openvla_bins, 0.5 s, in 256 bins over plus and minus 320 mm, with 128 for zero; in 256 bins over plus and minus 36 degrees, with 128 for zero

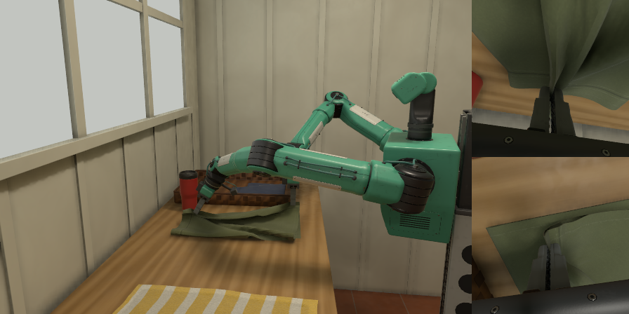R 233 184 1543, 1 98 21, -16 21 -96, 2. L -155 213 1519, -48 84 26, -16 21 -96, 4. Base. Camera 585, -1 -98 -21

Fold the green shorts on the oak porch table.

129 132 136 108 126 131 0 128 130 133 101 127 134 0 128 128 128
